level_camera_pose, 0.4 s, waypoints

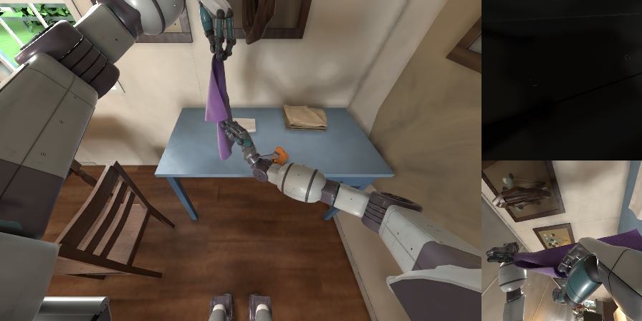R -53 425 532, -69 -71 -12, -18 1 98, 41, tips 22 27 153, 30 89 155, 6 89 155. L -66 178 599, 6 98 -19, -73 17 66, 0, tips 22 -42 155, 29 -61 154, 6 -59 154. Base. Head 0 50. Camera 1544, 0 77 64, 100 0 0
R487606383431429488482501598041t500500500i500500500m500500500 L484545400506598481427517566000t500500500i500500500m500500500 B500500500 E500500

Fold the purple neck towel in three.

R484602383431429488482501598041 Lt501476492i500511495m500504498
